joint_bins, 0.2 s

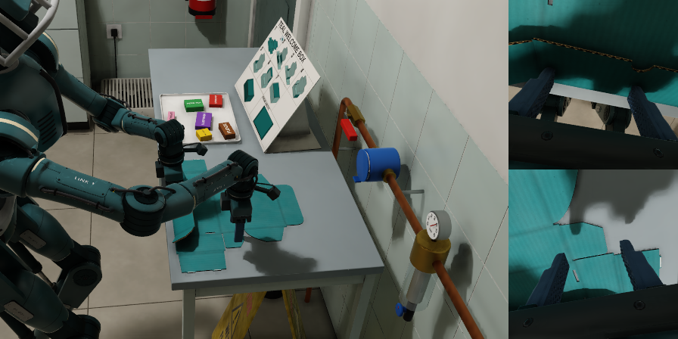R joints 77 23 -86 64 82 -82 41, 570 -139 839, 0 5 -100, 0 -100 -5, 60. L joints 40 13 -53 98 38 -109 59, 426 41 808, 7 0 -100, 1 -100 0, 86. Torso joints 372. Base. Camera 331 -1325 1948, 18 78 -60, 98 -17 7

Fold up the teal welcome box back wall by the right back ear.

128 128 128 128 128 128 128 140 128 128 128 128 128 128 128 198 128 128 128 128
